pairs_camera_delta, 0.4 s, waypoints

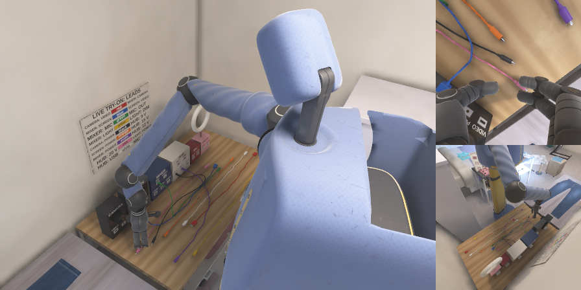R -328 400 1388, -6 76 64, 17 64 -75, 34, tips 0 -29 159, 15 28 160, -15 27 160. Base. Camera 1234, 4 -79 -61

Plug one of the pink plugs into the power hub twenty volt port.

position x=-15 y=+0 z=-16 rotation rx=-0.2 ry=-16.4 rz=-13.2 grip=+1 thumb thumb_x=+0 thumb_y=+0 thumb_z=+0 index index_x=+0 index_y=+0 index_z=+0 middle middle_x=+0 middle_y=+0 middle_z=+0 | base forward=+0 left=+0 turn_left=+0.0
